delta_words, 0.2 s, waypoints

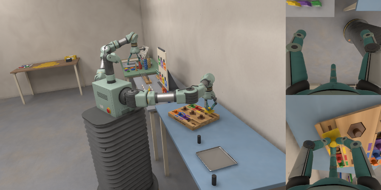R 428 727 1427, 7 100 5, -95 5 29, 16, tips 0 -16 146, 14 8 146, -14 8 146. L -111 433 1954, 0 100 0, 64 0 -77, 142, tips 0 82 147, 71 -41 147, -71 -41 147. Base. Camera 1648, -4 37 93, 99 11 0

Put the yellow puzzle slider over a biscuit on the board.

R right 9 down 20 away 8 cw 7 tipright 1 close 14t500511495i485492492m514492492 L right 0 B500500500
